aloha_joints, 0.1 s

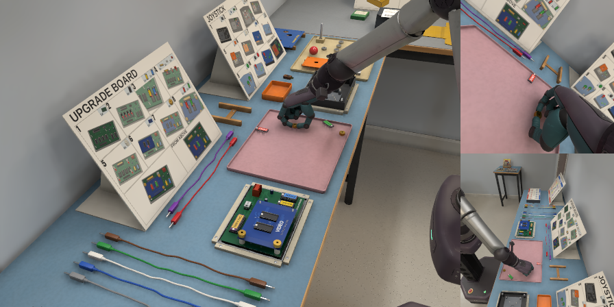R joints 36 33 4 100 49 24 -75, 547 -233 2, -1 0 -100, 100 0 -1, 3, tips 18 33 106, 19 59 108, 6 44 67, -10 40 59, -21 40 54. Torso joints 596. Base. Camera 276 859 693, 33 -75 -57, -92 -39 -3
[0.635, 0.571, 0.064, 1.739, 0.851, 0.412, -1.310, 0.03, 0.018, 0.033, 0.106, 0.019, 0.059, 0.108, 0.006, 0.044, 0.067, -0.010, 0.040, 0.059, -0.021, 0.040, 0.054, 0.596, 0.000, 0.000, 0.000]

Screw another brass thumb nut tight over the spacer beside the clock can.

[0.613, 0.539, 0.042, 1.739, 0.824, 0.435, -1.278, 0.00, 0.018, 0.036, 0.104, 0.019, 0.054, 0.106, 0.006, 0.044, 0.064, -0.010, 0.041, 0.058, -0.021, 0.041, 0.052, 0.596, 0.000, 0.000, 0.000]
